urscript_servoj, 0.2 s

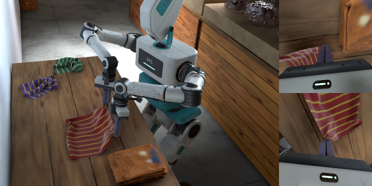R joints 110 19 -102 108 -79 79 -135, 403 -32 878, 10 -1 -99, 66 -75 7, 2. L joints 110 42 -107 105 -82 81 -137, 475 185 877, 11 0 -99, 31 95 3, 2. Torso joints 262. Base. Camera 1146 1174 1864, -53 -66 -53, -80 60 6
servoj([1.9237, 0.3319, -1.7863, 1.8864, -1.3865, 1.3802, -2.3503]) # right
rq_move(251) # right
servoj([1.9186, 0.7298, -1.8595, 1.8293, -1.4294, 1.4053, -2.3965]) # left
rq_move(251) # left
set_torso([0.262])
set_base([0.000, 0.000, 0.0000])

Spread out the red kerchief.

servoj([1.8975, 0.3131, -1.7903, 1.9266, -1.3894, 1.3600, -2.2935]) # right
rq_move(250) # right
servoj([1.9014, 0.7726, -1.8730, 1.8990, -1.4406, 1.4021, -2.3754]) # left
rq_move(250) # left
set_base([0.000, 0.000, -0.0002])
